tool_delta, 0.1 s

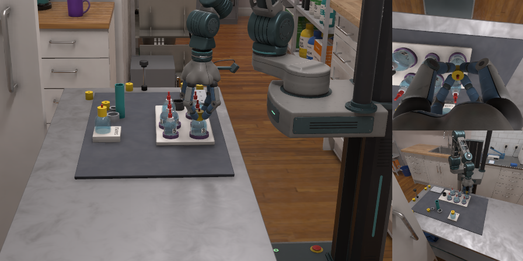R 20 644 1723, -2 100 -1, -59 -2 -80, 21, tips 0 -19 156, 20 0 156, 0 21 157, -20 0 156. Camera 743, 1 38 93, 100 -2 0

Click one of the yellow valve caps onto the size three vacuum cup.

R500500503500500500504t500497500i503500500m500503500r497500500
